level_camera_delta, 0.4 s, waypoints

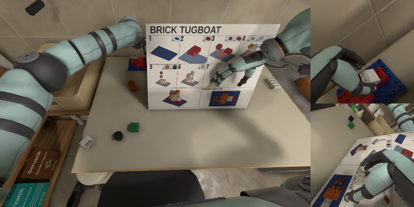R 261 305 281, 0 100 0, -100 0 6, 64, tips 12 0 105, 17 78 106, 3 77 106. L -29 381 535, 25 97 1, 0 1 -100, 44, tips 13 -11 104, 18 -68 105, 3 -68 105. Base. Camera 1334, 1 84 54, 100 -1 0

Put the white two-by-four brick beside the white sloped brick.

R500500500500500500501t500500500i500500500m500500500 L476351486509489491536t500522499i500479499m500478500
